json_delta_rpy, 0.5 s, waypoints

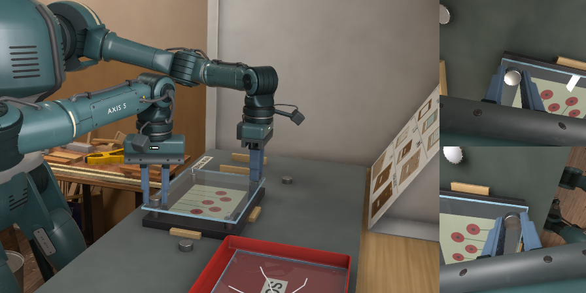R 431 -91 71, -1 1 -100, -93 -37 1, 24. L 581 119 70, 0 1 -100, 0 -100 -1, 24. Base. Camera 810 -882 431, -29 91 -28, 95 31 2

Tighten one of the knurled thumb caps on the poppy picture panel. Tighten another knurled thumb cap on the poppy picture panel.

{"right": {"position": {"x": 0.8, "y": -0.7, "z": 0.1}, "rotation": {"roll": -0.4, "pitch": 0.1, "yaw": -11.4}, "grip": 0.00}, "left": {"position": {"x": -0.9, "y": -0.9, "z": 0.8}, "rotation": {"roll": -0.2, "pitch": 0.5, "yaw": -11.4}, "grip": 0.00}, "base": {"forward": -0.3, "left": -0.1, "turn_left": 0.0}}
